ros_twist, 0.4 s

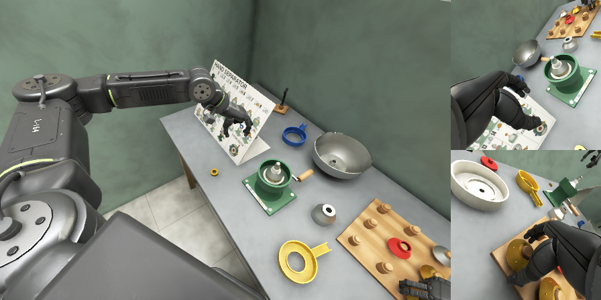R 359 -423 794, 0 0 -100, 15 99 0, 69, tips 13 -2 104, 20 81 105, 5 80 105, -8 33 55, -18 33 50. L 502 196 1001, 0 0 -100, -64 77 0, 46, tips 12 -10 105, 20 -68 105, 5 -69 105, -8 -34 55, -18 -33 50. Base. Head 28 50. Camera 121 35 1416, 56 30 -77, 47 -88 0

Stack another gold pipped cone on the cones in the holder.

right_twist: {linear: {x: 0.000, y: 0.001, z: 0.000}, angular: {x: 0.00, y: 0.00, z: 0.02}}
right_gripper: {position: 0.060}
right_thumb: {thumb_x: 0.000, thumb_y: 0.016, thumb_z: 0.000}
right_index: {index_x: 0.000, index_y: -0.016, index_z: 0.000}
right_middle: {middle_x: 0.000, middle_y: -0.014, middle_z: 0.000}
right_ring: {ring_x: 0.000, ring_y: 0.000, ring_z: 0.000}
right_little: {little_x: 0.000, little_y: 0.000, little_z: 0.000}
left_twist: {linear: {x: 0.000, y: 0.000, z: 0.000}, angular: {x: 0.00, y: 0.00, z: 0.00}}
left_gripper: {position: 0.046}
left_thumb: {thumb_x: 0.000, thumb_y: 0.000, thumb_z: 0.000}
left_index: {index_x: 0.000, index_y: 0.000, index_z: 0.000}
left_middle: {middle_x: 0.000, middle_y: 0.000, middle_z: 0.000}
left_ring: {ring_x: 0.000, ring_y: 0.000, ring_z: 0.000}
left_little: {little_x: 0.000, little_y: 0.000, little_z: 0.000}
cmd_vel: {linear: {x: 0.000, y: 0.000}, angular: {z: 0.000}}
head: {pan: 0.00, tilt: 0.00}
